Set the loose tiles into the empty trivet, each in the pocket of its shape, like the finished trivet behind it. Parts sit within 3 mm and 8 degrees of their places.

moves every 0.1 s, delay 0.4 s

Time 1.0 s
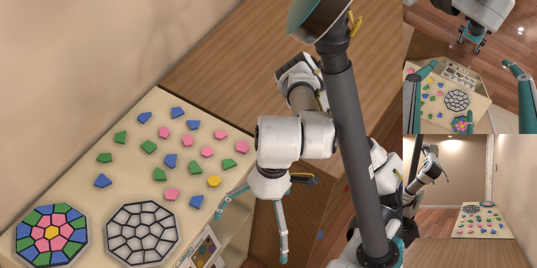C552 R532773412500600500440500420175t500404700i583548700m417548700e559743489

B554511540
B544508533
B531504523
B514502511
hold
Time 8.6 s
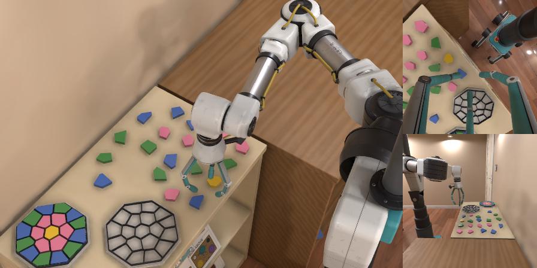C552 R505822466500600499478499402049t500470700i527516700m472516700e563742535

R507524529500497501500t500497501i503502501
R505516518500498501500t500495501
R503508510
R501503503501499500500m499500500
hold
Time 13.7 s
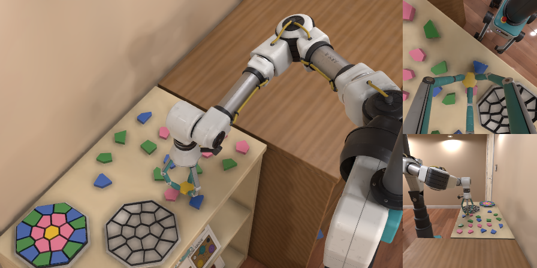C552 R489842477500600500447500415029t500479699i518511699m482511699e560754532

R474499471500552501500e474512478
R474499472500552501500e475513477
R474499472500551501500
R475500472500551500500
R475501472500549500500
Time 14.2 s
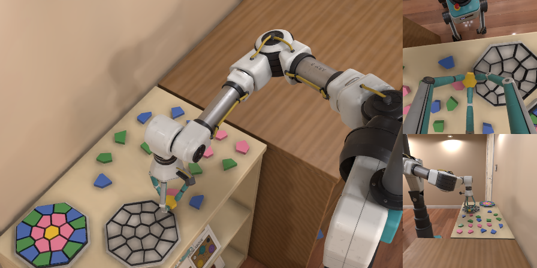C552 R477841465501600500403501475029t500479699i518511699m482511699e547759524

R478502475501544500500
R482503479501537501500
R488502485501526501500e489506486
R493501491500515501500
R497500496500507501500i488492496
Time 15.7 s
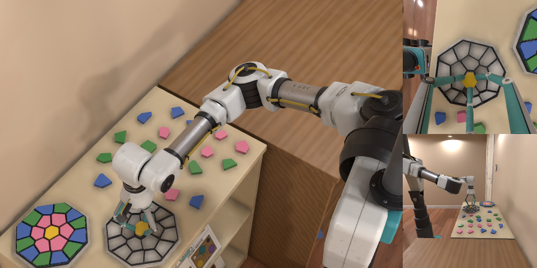C552 R461844447500600499438500579029t500479699i518510699m482511699e531769506

Rt500499500i502501500m499501500
Rt500498500m499501500
hold
Ri501501500m498501500
Ri501501500m498501500
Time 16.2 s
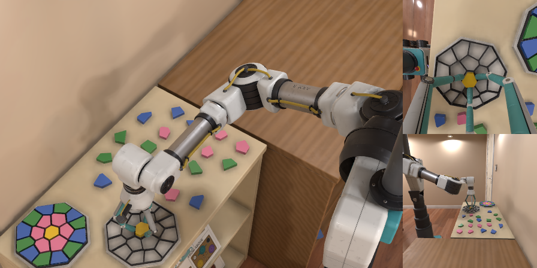C552 R461845448500600500439500580033t500477699i520511699m481512699e532770506

Rt500499500i501501500
Rt500499501
hold
Rt500499500i501501500m499500500
R500496499t500499500
R500493500
R500490507500499500500
R500489517500497500500
R499491533500495500500
R499494548501493500500
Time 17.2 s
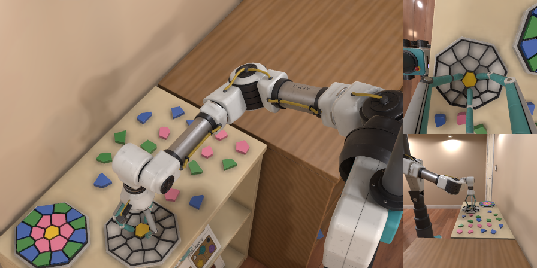C552 R461845447500600499439501579040t500474699i523513699m477513699e532770506

R498497561501492500500
R497498569501491500500e523486526
R497498572500490501500e522485525
R497498573501490501500
R498499573501490501500
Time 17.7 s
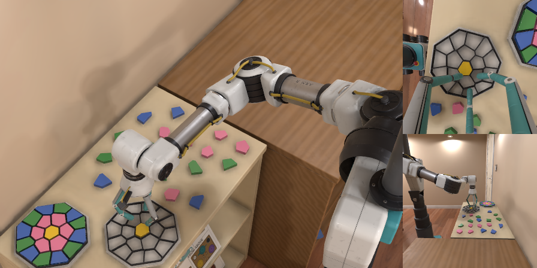C552 R460842457500600499435500576040t500473700i523513699m477513699e535767511

R497498573501490501500
R497499573501490500500
R497498573501490500500
R497499573501490501500e506490507
R498499573501490501500e503490505
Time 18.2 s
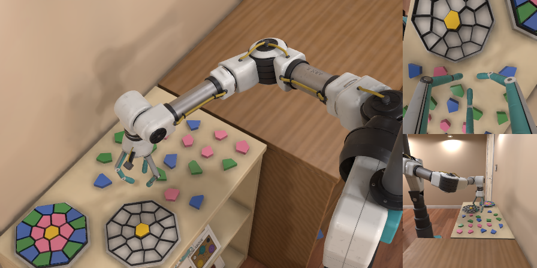C552 R458842488499600500425499566040t500473700i523513699m477513699e544761521

R498500573502490501500e498491502
R498502570502490501500
R498505561502491501500
R498506549501493501500
R498506531
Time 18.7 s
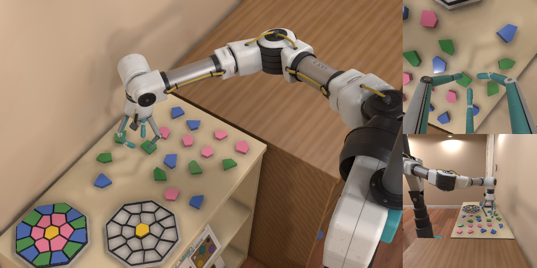C552 R456842521499600500416499554040t500473700i523513699m477513699e549757525

R499504518501498500500
R500502506
hold
hold
hold
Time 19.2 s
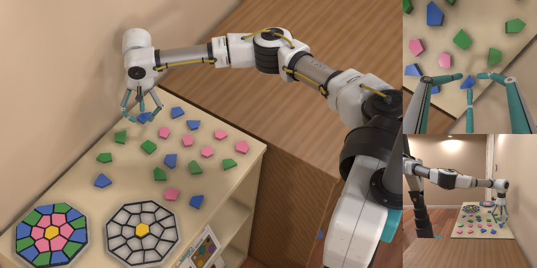C552 R455844546498600501410498544040t500473700i523513699m477513699e545756524

R501502499500499500500
R500506500499499499500
R500509500
R500508499t500503500i498499500m502499500
R500505498t500505500i496498500m504498500
Rt500505500
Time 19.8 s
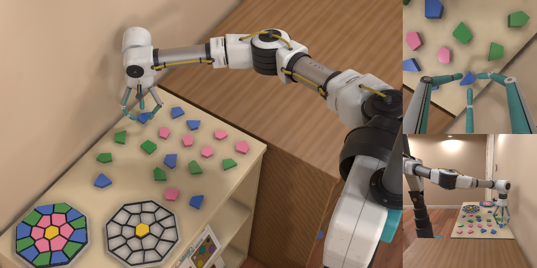C552 R455845548498600501410498543040t500473700i523513699m477513699e544757523

R501500498t500505500i496498500m504498500
Rt500505500i496498500m504498500
Rt500501500i500499500m501500500
Rt500504498i495497498m506496498
Rt500508497i490494496m511493496
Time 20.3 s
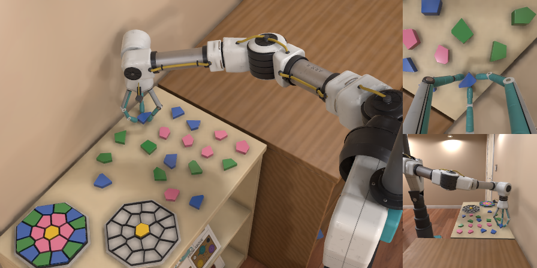C552 R454849548499600500409499542032t500478700i520512699m480511699e542758521

Rt500511496i486492495m514491494
Rt500510497m514491495
hold
Ri487493496
hold
hold
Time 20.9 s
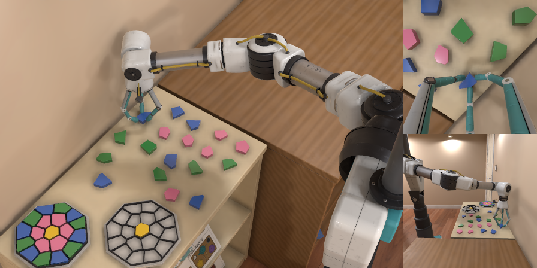C552 R454849548499600500409499542027t500481699i517510699m482511699e542758521

R502492497500498500500
R502485493500495499500
R501479484500488499500
R500479473500479500500e506490507
R500483460500469500500
R500488451500461500500
R500494443500456499500i487494496
R500497441500454499500
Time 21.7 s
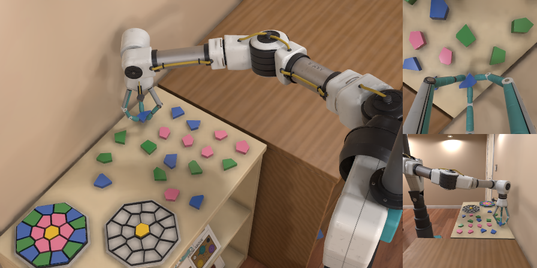C552 R455845545500600500406500534027t500481699i517510699m482511699e543757522

R500498440500453499500
R501499440500453499500e494499497
R500499440499452499500
R499499441499453499500
R499498441499453499500
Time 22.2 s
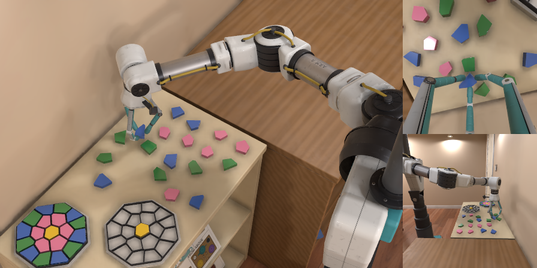C552 R455841524500600501403500475027t500481699i517510699m482511699e546755525

R500498441499453500500
R500498440499453500500e484499489
R500499440499453500500e482498487
R499499441499453499500
R500501443499455499500
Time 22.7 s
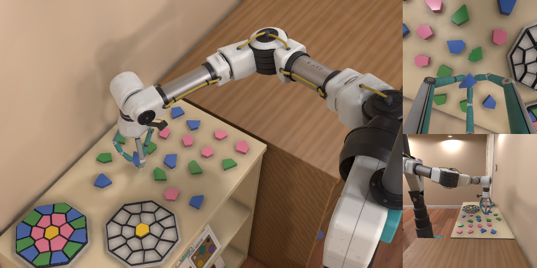C552 R455841499501600500443501418027t500481699i517510699m482511699e543755522

R500503451499460500500
R501504460499468500500
R501503473500479500500
R500502484500488500500
R500501493
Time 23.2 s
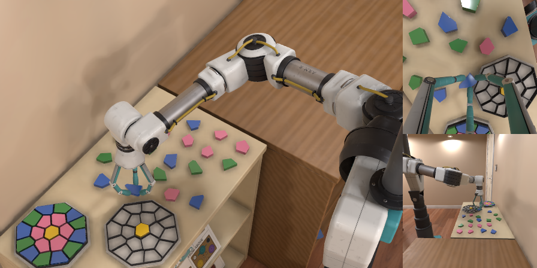C552 R455842474501600500509499400027t500481699i517510699m482510699e535755516

hold
R501499498500499500500
hold
hold
R501500499500500501500
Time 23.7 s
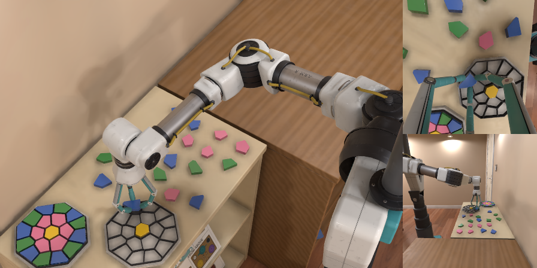C552 R455843465501600500534499406027t500481699i517510699m482510699e531756512

R501502499500500502500
R501504499
R501504499t500506498i490496497m510493496
R500502499500500501500t500502499i497499499m504498499
R500501499t500499500i501500500m500501500
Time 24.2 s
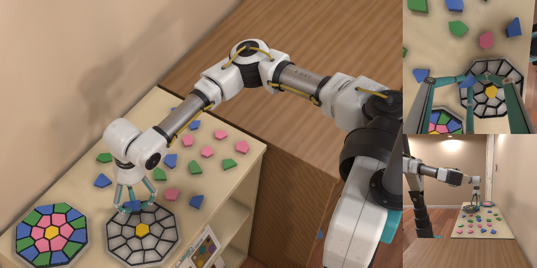C552 R455843464501600499535499406027t500481699i517510699m482510699e531756512

Rt500499500i501500500m499501500
Rt500498500i502501500m499501500
Rt500498500m498501500
hold
Rt500498500i501501500m499500500
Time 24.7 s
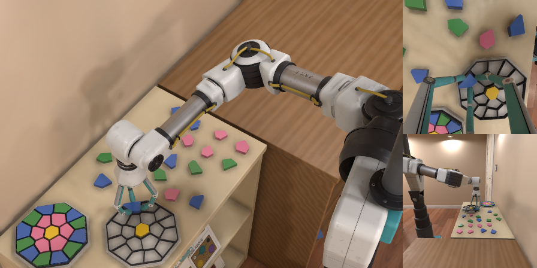C552 R455845464499600499535500406030t500480699i518511699m481512699e532757513

Rt500498501i501500501
Ri502500501
hold
Rt500499500
hold
hold
R500499499
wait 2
R500496499t500495500i505503500m495503500
R501493501
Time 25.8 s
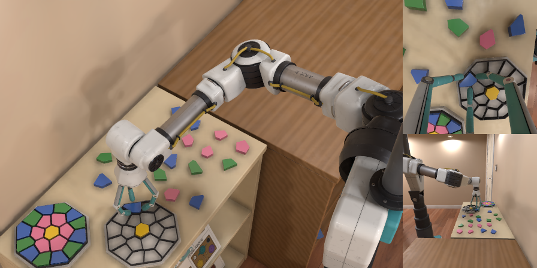C552 R455845464499600499535500406036t500475699i521512700m479512699e533757513

R502490509500503500500
R503490520500506500500
R505492539500511500500e516492517
R507494555500516500500e523492522
R510497569500520499500e528493524
R511498575500522499500e530495523
R511500577501522500500e528496520
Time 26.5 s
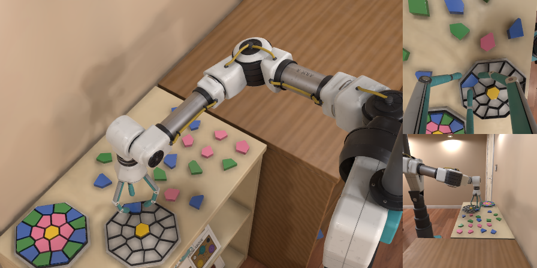C552 R455843467499600499532500405047t500470700i526515700m474515699e534756515

R511502576501522500500
R510505568501519500500
R508507557501516500500
R505507538501511500500
R503505521501507500500
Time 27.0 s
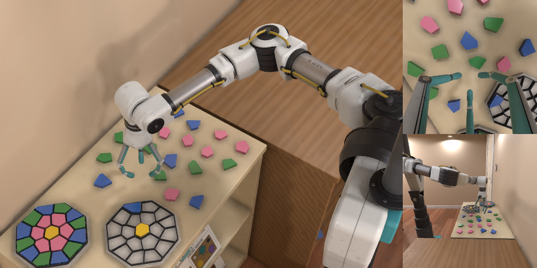C552 R458842496500600499505499400047t500470700i526515700m474515699e545753524

R501502508
R501500502
hold
hold
R501502499500500500500
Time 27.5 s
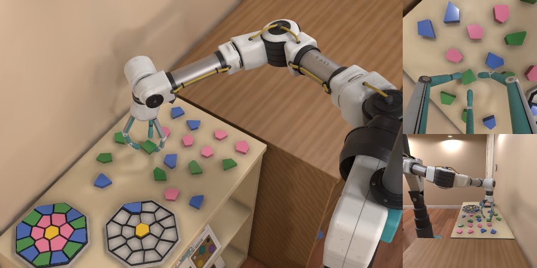C552 R461845519500600500483500401047t500470700i526515700m474515699e551753528

R501506499
R501509499
R501508499t500503500i497499500m502499500
R501505499t500505500i495497500m504497500
R501502499t500505500
Rt500505500i495497500m504498500
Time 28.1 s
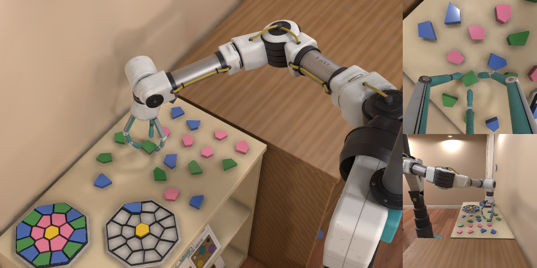C552 R461846520500600500482500402047t500470700i526515700m474515699e551754528

Rt500504500m504498500
Rt500503499i495497498m505498499
Rt500507498i490494497m510494497
Rt500509497i487493496m512493496
R500498498m512493496
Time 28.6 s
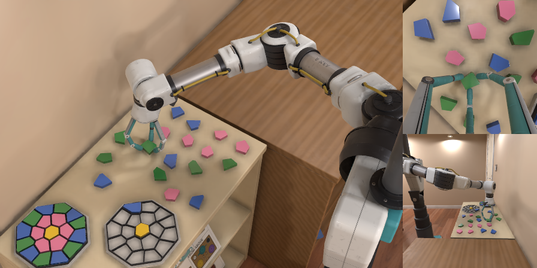C552 R461849520500600500482500402036t500476700i521512700m478513700e551755527

R500493496500502500500
R499486492500504500500
R496480482500511500500m511492496
R494479470500518500500e491493497
R489483454500528500500e484497492
R486488442500535500500t500506498i492495497m509494497e478501487
R484494434500540499500t500507498i491495497
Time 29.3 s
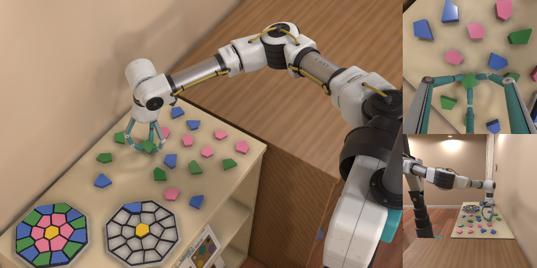C552 R461847519500600500480500402034t500477699i520511699m479512699e551755528

R483497431500543499500t500508498i490494497m511493497
R483499430499544500500t500509498i488493496m512493496
R483499430500544500500t500510498m513492496
R484499431500543500500e470511470
R484500433500541500500e470510468
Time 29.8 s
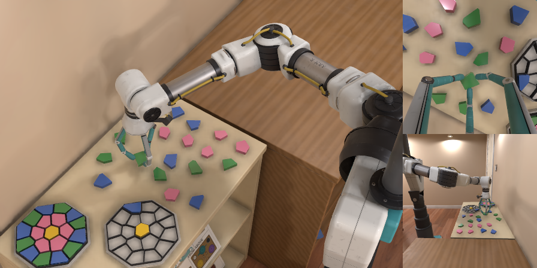C552 R457841500500600500443500418034t500477699i519511699m479512699e545754524

R486500443500536501500
R489501454499529501500
R493501469499520500500
R496501482499512500500t500508498i490494497m511493497
R499500492500505500500t500506498i492495497m509494497
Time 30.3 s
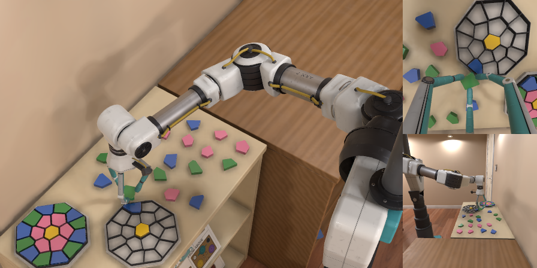C552 R449841471500600500405500469033t500477699i519511699m479512699e531759511

hold
hold
hold
R500502499501500501500
R500505499
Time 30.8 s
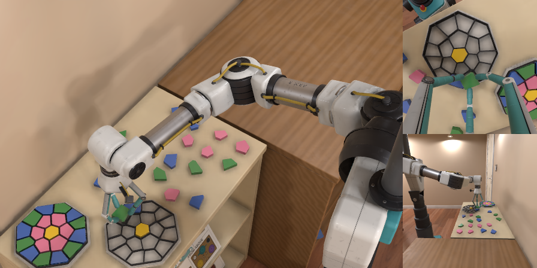C552 R446842457500600499400500498034t500477699i519511699m479512699e526762504

R501507499501500501500
R501506499501500501500t500505499i494497498m506495498
R501504499t500502500i498499500m502498500
Rt500499500i501500500m499500500
R500500499t500499500i501500500m499501500
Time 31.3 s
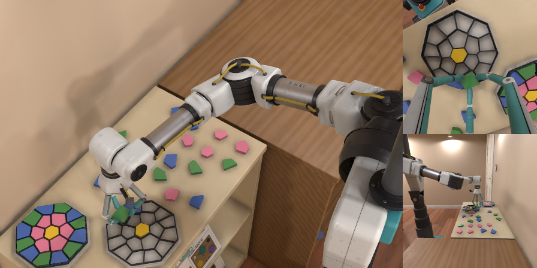C552 R446844457499600500400499498034t500477699i519511699m479512699e526763504

Rt500498500i502501500m499501500
Rt500498500m499501500
Ri502501500
Ri502502500m499501500
R501498499t500498500i503502500m498501500
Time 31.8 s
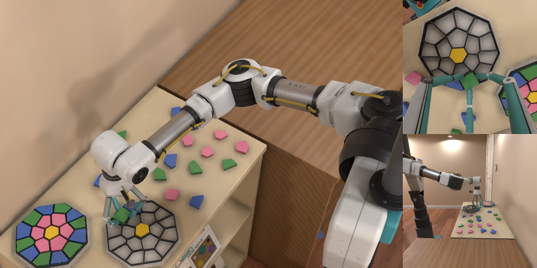C552 R446845457499600501400499498037t500475699i521512699m477513699e527764503

R503496500500501500500
R506493502500503500500m499501500
R515490508500508500500
R525489513500513500500
R539492521500520500500
R550495527499526499500e542502537
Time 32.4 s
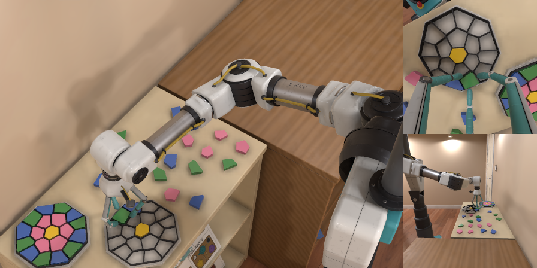C552 R446845457499600501400499498044t500472699i525514699m475514700e527764503

R556499531499530499500
R556501531499530499500
R549506527500527499500
R539507521500521499500
R526507513500514499500
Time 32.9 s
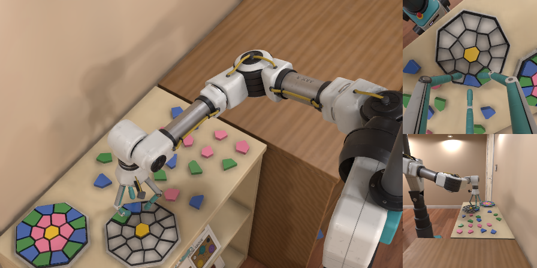C552 R458842464499600501402498520045t500471699i525514699m475514700e537764514

R515505507500508499500
hold
hold
hold
hold
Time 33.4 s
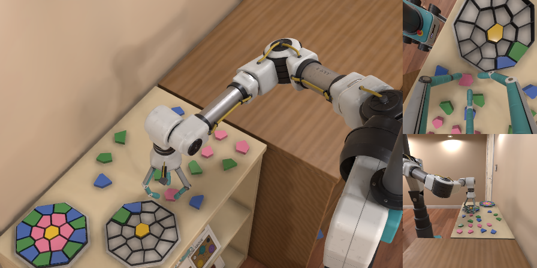C552 R478844476499600500416499554045t500471699i525514699m475515700e555766526

R500503499
R500508499
R500510499
R500509499t500502500i498499500m503499500
R500505499t500504500i496498500m504497500
R500503499m504497500
